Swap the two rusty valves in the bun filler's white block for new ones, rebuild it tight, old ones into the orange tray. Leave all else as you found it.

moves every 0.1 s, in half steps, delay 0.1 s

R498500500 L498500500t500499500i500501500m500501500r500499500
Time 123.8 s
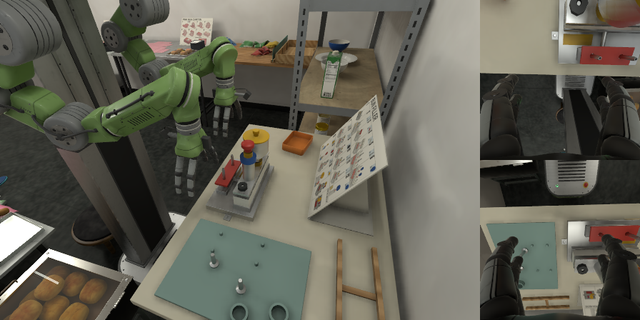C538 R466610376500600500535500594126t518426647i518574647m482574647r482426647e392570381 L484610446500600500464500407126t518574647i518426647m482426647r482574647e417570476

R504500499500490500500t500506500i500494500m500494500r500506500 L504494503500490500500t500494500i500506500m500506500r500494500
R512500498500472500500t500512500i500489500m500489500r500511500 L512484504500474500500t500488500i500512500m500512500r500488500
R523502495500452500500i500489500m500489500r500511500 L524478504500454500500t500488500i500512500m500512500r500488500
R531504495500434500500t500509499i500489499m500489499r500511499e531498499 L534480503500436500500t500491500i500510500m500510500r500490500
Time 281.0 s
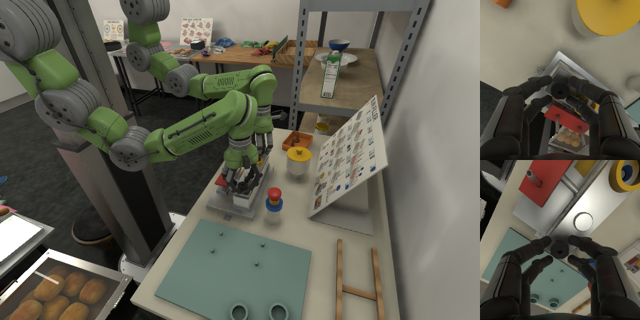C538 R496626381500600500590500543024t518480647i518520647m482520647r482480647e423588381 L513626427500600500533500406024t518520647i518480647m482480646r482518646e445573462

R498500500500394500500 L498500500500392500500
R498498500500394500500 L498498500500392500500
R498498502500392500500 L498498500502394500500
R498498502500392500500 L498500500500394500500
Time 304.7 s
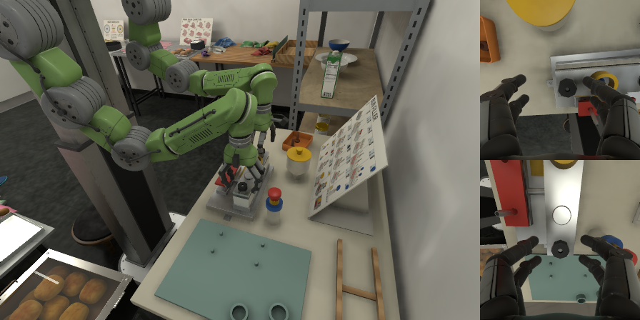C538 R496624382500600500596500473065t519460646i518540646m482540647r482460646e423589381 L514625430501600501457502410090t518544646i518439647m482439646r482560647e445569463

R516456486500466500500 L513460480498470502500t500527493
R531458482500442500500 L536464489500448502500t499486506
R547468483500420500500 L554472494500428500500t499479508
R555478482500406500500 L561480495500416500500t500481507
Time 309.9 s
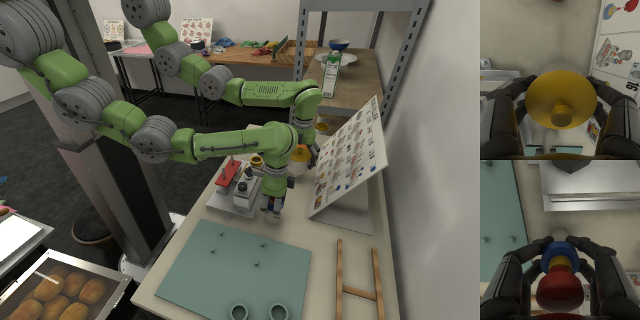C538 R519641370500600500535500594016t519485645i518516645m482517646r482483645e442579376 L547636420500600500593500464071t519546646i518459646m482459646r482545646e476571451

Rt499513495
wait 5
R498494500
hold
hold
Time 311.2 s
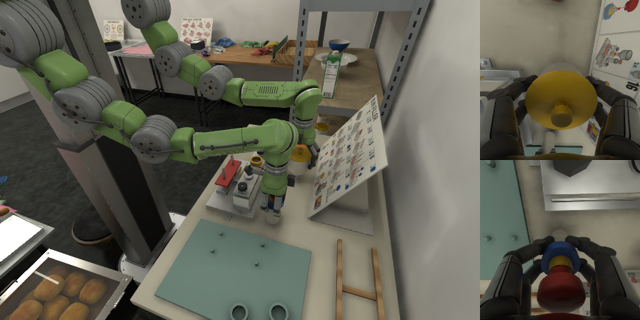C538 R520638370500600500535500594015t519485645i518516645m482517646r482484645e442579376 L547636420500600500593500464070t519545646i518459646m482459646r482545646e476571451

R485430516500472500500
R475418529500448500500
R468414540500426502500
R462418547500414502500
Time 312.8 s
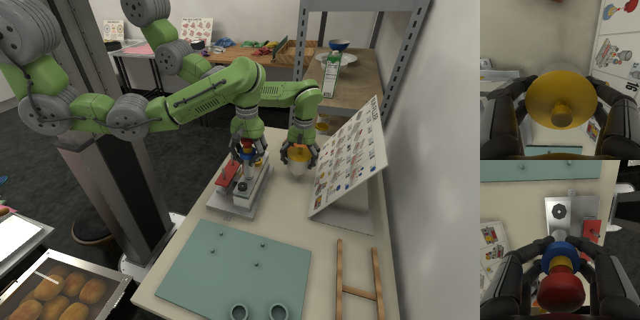C538 R501611395500600500407500536015t519485645i518516645m482517646r482484645e427567386 L547636420500600500593500464070t519545646i518459646m482459646r482545646e476572451

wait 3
R498498500
hold
R496498499
R496498499
hold
hold
R498500500
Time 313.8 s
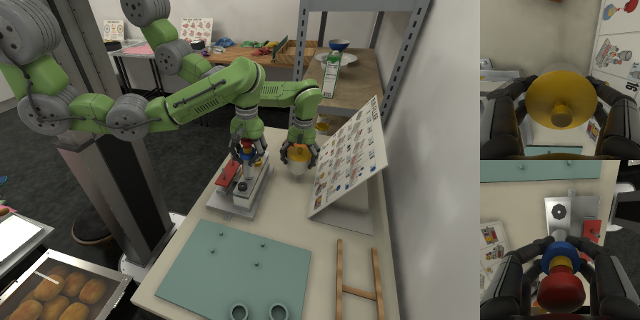C538 R501611394500600500407500536015t519485645i518516645m482517646r482484645e426567385 L547636420500600500593500464070t519545646i518459646m482459646r482545646e476572451

R498504502
R498508502
R498512500i501481492m501477489r501521491
R498514500
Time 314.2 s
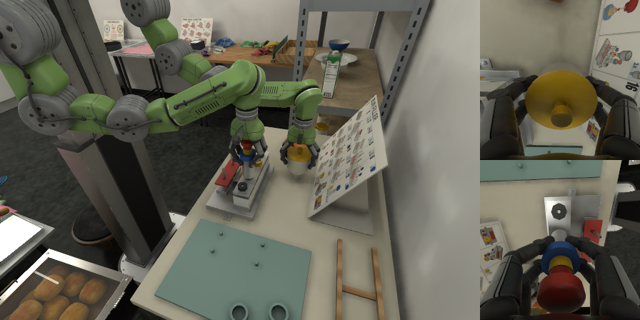C538 R501613395500600500407500536015t519485645i518516645m482517646r482484645e426568386 L547636420500600500593500464070t519545646i518459646m482459646r482545646e476572451

R496514499
R496512499
R496514499
R496518499
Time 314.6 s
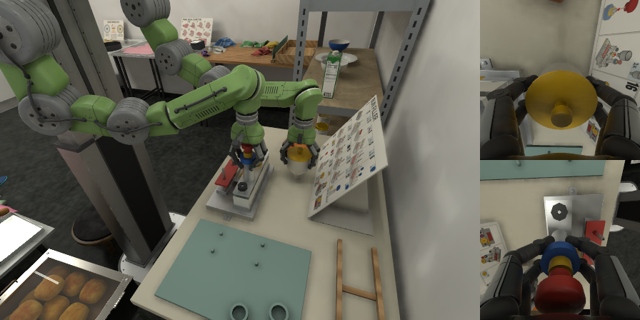C538 R501616395500600500407500536015t519485645i518516645m482517645r482484645e426570385 L547636420500600500593500464070t519545646i518459646m482459646r482545646e476572451

R496524499
Ri501481493m501478491r501521491
Ri500480492r500520491 L500498500
hold
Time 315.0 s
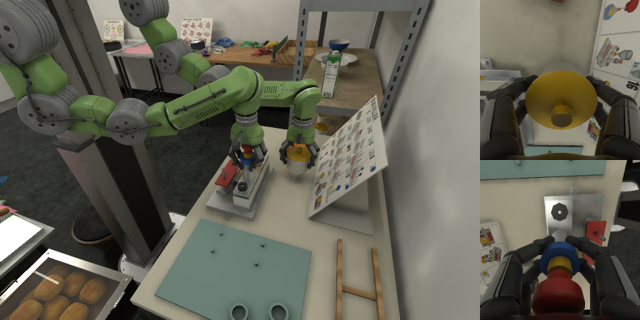C538 R501616395501600500407501536015t519485645i518516645m482516645r482484645e426570385 L547636420500600500593500464070t519545646i518459646m482459646r482545646e476571451

hold
R496512499
R496504501
R496498501
R496492501
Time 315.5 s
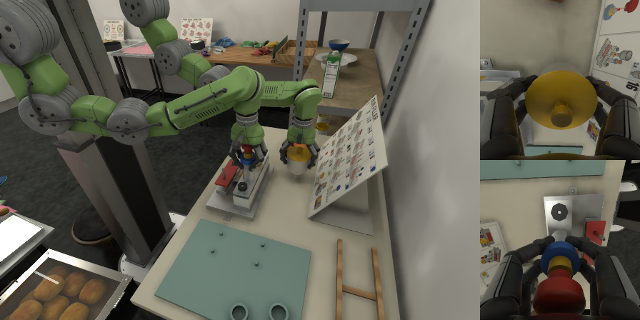C538 R501616395500600500407500536015t519485645i518516645m482517645r482484645e426570385 L547636420500600500593500464070t519545646i518459646m482459646r482545646e476571451

R496492501500498500500
R496492501
hold
hold
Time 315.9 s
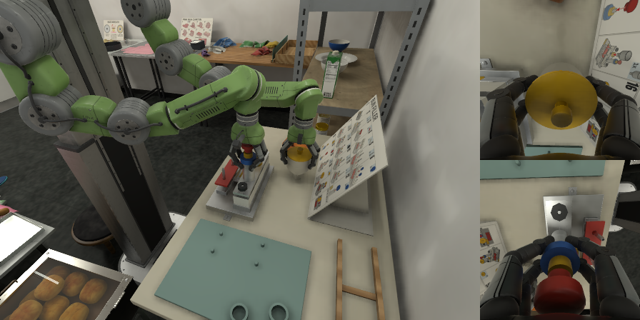C538 R501616395500600501407499536015t519485645i518516645m482516646r482483645e426570385 L547636420500600500593500464070t519545646i518459646m482459646r482545646e476572451

R496496499
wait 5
Li501526495m501526495r501471495
Li501526495m501526495r501471495
Ri500482492m500480491 Li501526495m501526495r501471495
R496498499t500506498i500491497m500490497r500510497 Li501526495m501526495r501471495
Rt500499500i500500501m500500501r500500501 Li501526495m501526495r501471495
Ri500501500m500501500r500499500 Li501526495m501526495r501471495
Rt500499500i500501500m500501500r500499500 Li501526495m501526495r501471495
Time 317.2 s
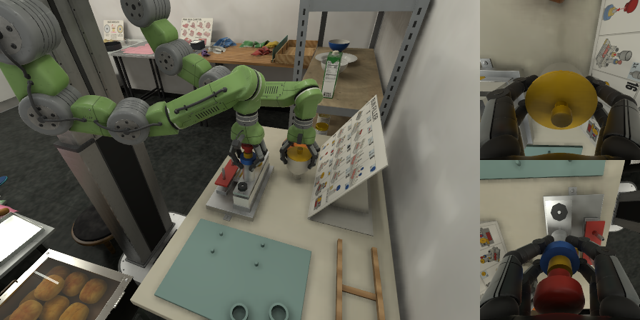C538 R501616395500600501407500536018t519483646i518517646m482517647r482482646e426570385 L547636420500600500593500464070t519545646i518459646m482459646r482545646e476572451

Rt500499499i500502499m500502499r500499499 Li501526495m501526495r501471495
Rt500497499i500503499m500503499r500498499 Li501526495m501526495r501471495
Rt499489500i500511500m500511500r500490500 Li501526495m501526495r501471495
Rt499481501i500517501m500519500r500482500 Li501526495m501526495r501471495
Rt499481501i500519501m500520500r500479500 Li501526495m501526495r501471495
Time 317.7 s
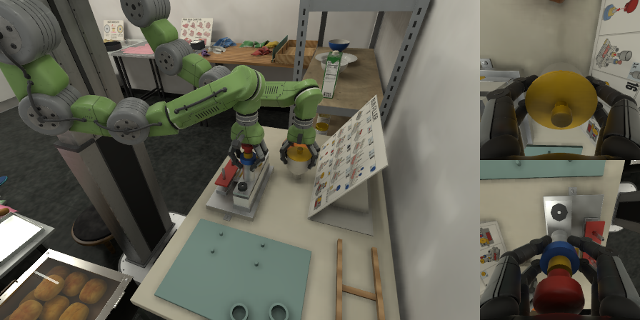C538 R501616395500600500406500535026t519479645i518521645m482521646r482478645e426570385 L547636420500600500593500464070t519545646i518459646m482459646r482545646e476572451

Ri500514501m500513501r500487501 Li501526495m501526495r501471495
Rm500506500 Li501526495m501526495r501471495
Li501526495m501526495r501471495
L498486500i502526495m501526495r502471495
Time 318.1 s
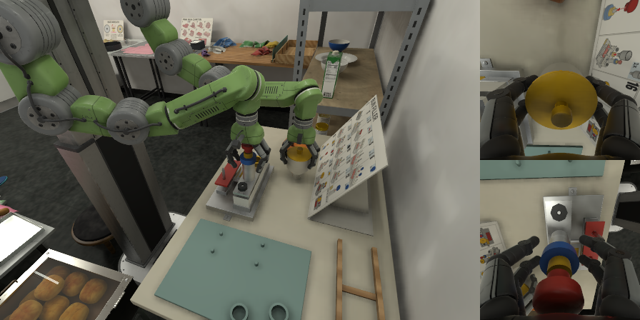C538 R501616394500600500406500535063t518460646i518539647m482540647r482460646e426570385 L547636420500600500593500464070t519545646i518459646m482459646r482545646e476572451

L496466499i502526495m502526495r502471495
R494494489 L486446498500498500500i502526495m502526495r502471495
R484488469 L470432495500494500500i502526495m502526495r502471495
R477484452 L451422490502490500500i502526495m502526495r502471495
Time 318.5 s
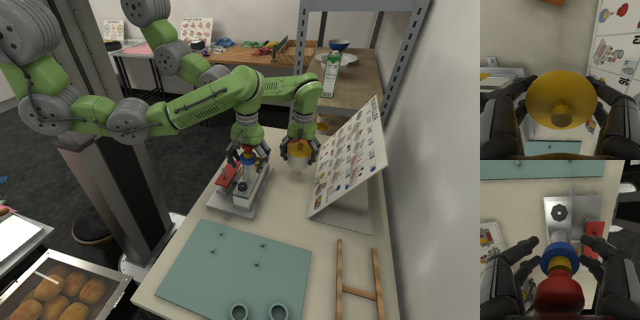C538 R501615394500600500406500535064t518460646i518540647m482540646r482460647e426570385 L546630420500600500594500465070t519545646i518459646m482459646r482545646e475571451

R473484441 L431416485502488500500i502526495m502526495r502471495
R457486439500508500500 L418418483500486502500i502526495m502526495r502471495
R432488441500518500500 L410426482500484502500i502526495m502526495r502471495
R411488450500528500500 L405436483502482502500i502526495m502526495r502471495
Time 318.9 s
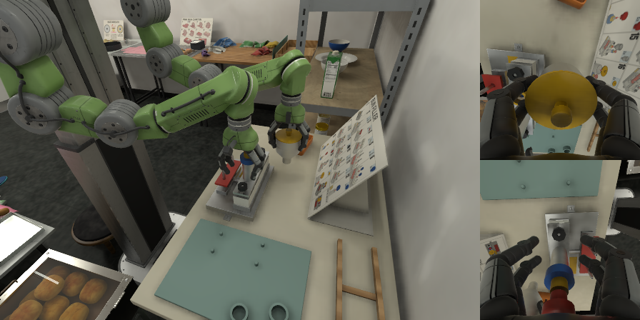C538 R495612382500600501407500538064t518460646i518540647m482540646r482460647e420569381 L533613418501600499596499473070t519545646i518459646m482459646r482545646e466570452

R397490458498536502500 L405446483502482502500i502526495m502526495r502471495
R396494468498538502500 L417462485501484504500t499484498i502526495m502526495r502471495
R407496476500536502500 L433484488501488504500i502526495m502526495r502471495
R428498483499530504500 L455506491502492502500i502526495m502526495r502471495
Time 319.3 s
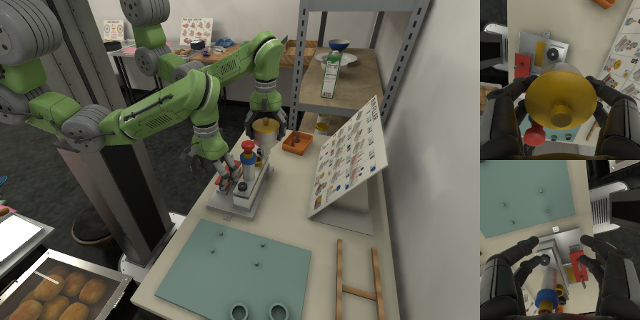C538 R474610372502600500419501559064t518460646i518540647m482540646r482460647e400571380 L514601415501600500599499486070t519545646i518459646m482459646r482545646e453567454

R449500490499522504500 L478522497i502526495m502526495r502471495
R468500495499512504500 L494522499500498502500i502526495m502526495r502471495
R486500498500504502500 Li502526495m502526495r502471495
Li502526495m502526495r502471495
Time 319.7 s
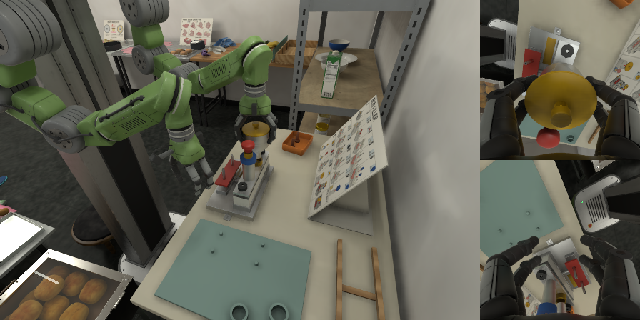C538 R462610369501600500430500571064t518460646i518540647m482540646r482460647e390572381 L508605413500600500599500490070t519545646i518459646m482459646r482545646e449569455

Li502526495m502526495r502471495
Li502526495m502526495r502471495
L496498501i502526495m502526495r502471495
Li502526495m502526495r502471495
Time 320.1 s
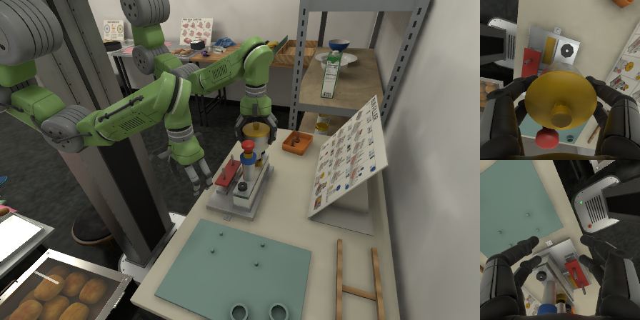C538 R462610369500600500430500572064t518460646i518540647m482540646r482460647e389571381 L508605413500600500599500490070t519545646i518459646m482459646r482545646e449570455

R500500502 Li502526495m502526495r502471495
Li502526495m502526495r502471495e493456507
Li502526495m502526495r502471495
Li502526495m502526495r502471495
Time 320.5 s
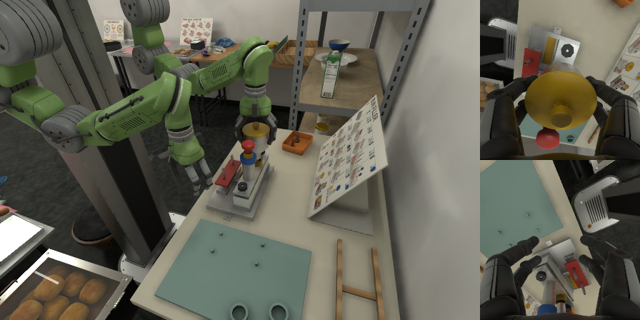C538 R462610369500600500430500572064t518460646i518540647m482540646r482460647e389571381 L508605413500600500599500490070t519545646i518459646m482459646r482545646e449570455

Lt499484499i502526496m502526495r502471495
Li502526496m502526495r502471495
L498500502i502526495m502526495r502471495
L496504501i502525495m502526495r502471495
L496510501i502525495m502526495r502471495
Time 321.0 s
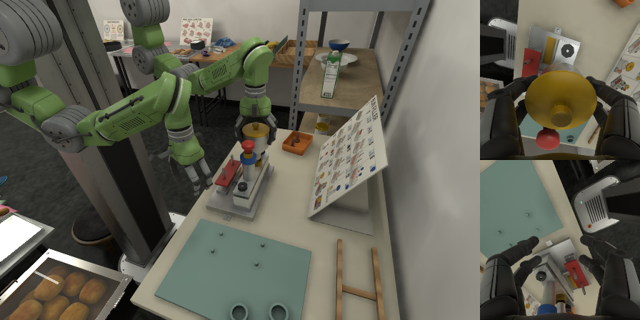C538 R462610369500600500430500572064t518460646i518540647m482540646r482460647e389571381 L508605413500600500599500490070t518546646i518459647m482459646r482545646e449570455

L498514502i502525495m502526495r502471495e498506502
L498516502i502525495m502526495r502471495e498504502
R498498502 L498516502i502525495m502526495r502471495e498504502
L498516502i502525495m502526495r502472495e498504502
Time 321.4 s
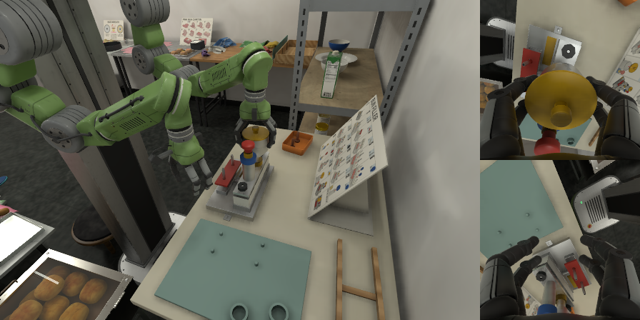C538 R462610369500600500430500572064t518460646i518540647m482540646r482460647e389571381 L508609413500600500599500490070t518546646i518459647m482459646r482545646e448571456

L498514502i501525495m501526495r501471495e498504502
Li501525495m501526495r501471495
Li501525495m501526495r501471495
Li501525495m501526495r501472495
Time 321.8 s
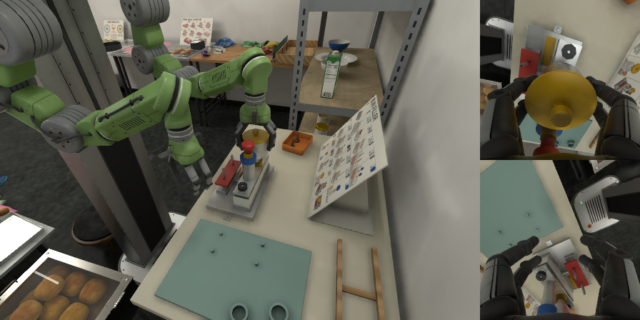C538 R462610370500600500430500572064t518460646i518540647m482540646r482460647e389571381 L508611413500600500599500490070t518546646i518459647m482459646r482545646e448572456

Li501525495m501526495r501472495
L498502502t500489499i501518497m501518497r501480498
Lt500497500i500505500m500505500r500494500
Lt500501500i500499500m500499500r500501500
Lt500501500i500499500m500499500r500501500
Lt500502500i500498500m500498500r500501500
Lt500502500i500498500m500498500r500502500
Lt500506500i500491500m500492500r500506500
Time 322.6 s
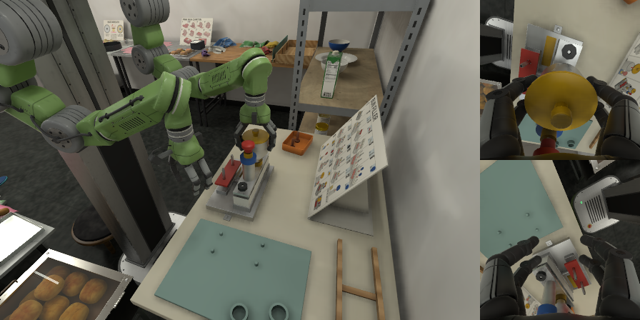C538 R462610369500600500430500572064t518460646i518540647m482540646r482460647e389571381 L508611413500600500599500490075t518548646i518457647m482457646r482547646e448572456

Lt500511500i500486500m500486500r500512500
Lt500513500i500484500m500484500r500513500
L498498500t500508500m500489500r500509500
Lt500503500
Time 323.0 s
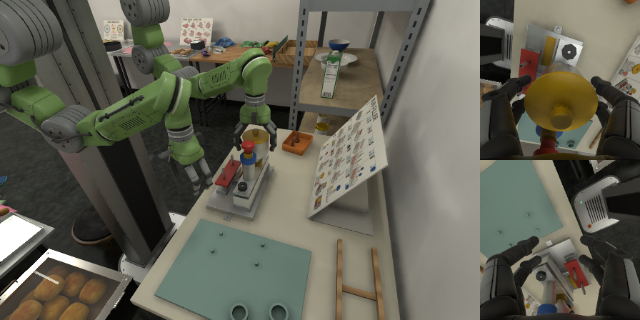C538 R462610370500600500430500572064t518460646i518540647m482540646r482460647e389571381 L508611413500600500599500490097t519558647i518445647m482444646r482557647e448572456

hold
hold
hold
hold
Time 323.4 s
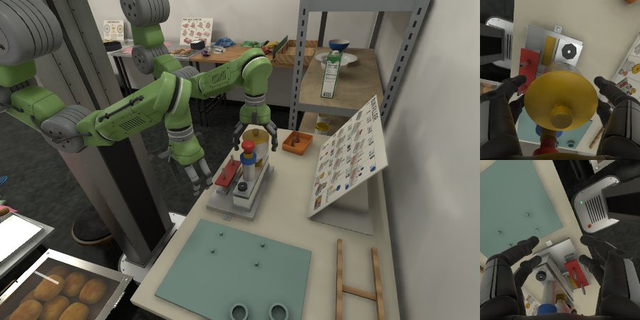C538 R462610369500600500430500572064t518460646i518540647m482540646r482460647e389571381 L508611413500600500599500490106t519561647i518440647m482439646r482561647e448572456

hold
L499498506
L500494524
L501492545
L503490561
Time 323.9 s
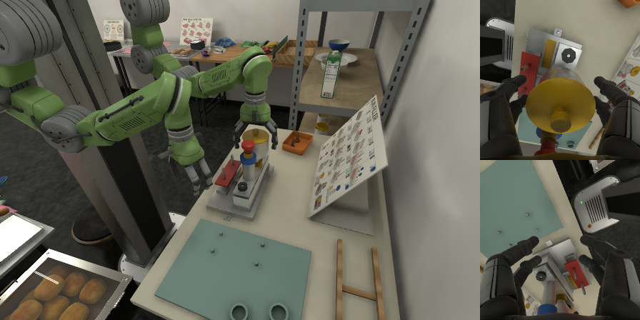C538 R462610369500600500430500572064t518460646i518540647m482540646r482460647e389571381 L508611417500600500599500490106t519561647i518440647m482439646r482561647e447572457

L505488572
L506486580
L507486584
L507486586
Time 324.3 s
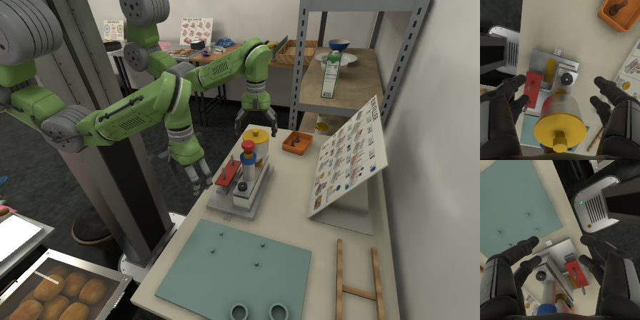C538 R462610370500600500430500572064t518460646i518540647m482540646r482460647e389571381 L509608433500600499599500490106t519561647i518440647m482439646r482561647e444571463

L506486582
L502488563
Re500502500 L502490543e493478509
L501494522e497486504
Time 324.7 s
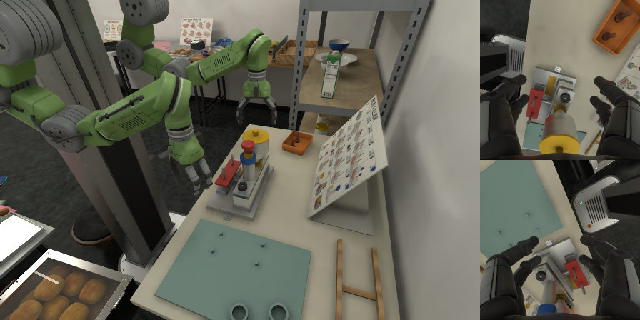C538 R462610370500600500430500572064t518460646i518540647m482540646r482460647e389571381 L511606448500600499599500490106t519561647i518440647m482439646r482561647e441568468

Le500496500
L498500500
hold
hold
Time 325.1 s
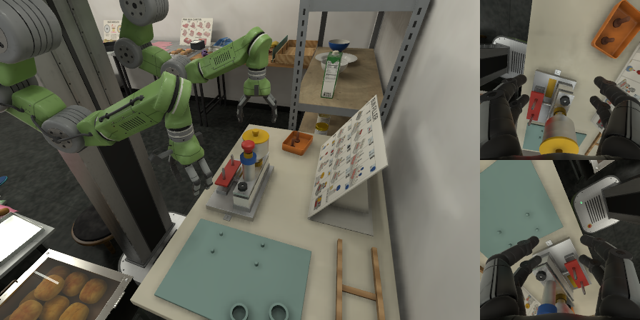C538 R462610370500600500430500572064t518460646i518540647m482540646r482460647e390572381 L511605450500600500599500490106t519561647i518440647m482439646r482561647e440566469

hold
hold
hold
hold
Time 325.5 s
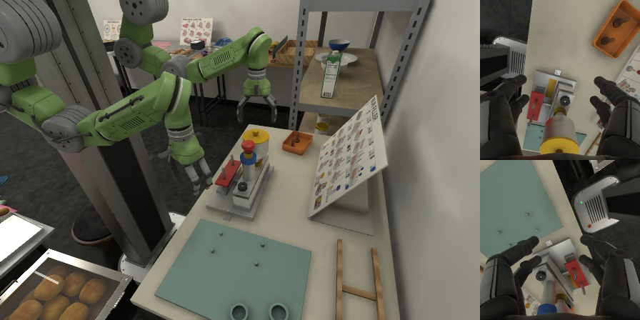C538 R462610370500600500430500572064t518460646i518540647m482540646r482460647e390572381 L511605450500600500599500490106t519561647i518440647m482439646r482561647e440566469

hold
hold
hold
hold
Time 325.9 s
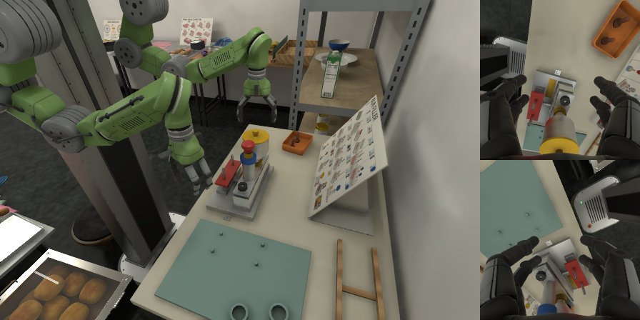C538 R462610370500600500430500572064t518460646i518540647m482540646r482460647e390572381 L511605450500600500599500490106t519561647i518440647m482439646r482561647e440566469

done
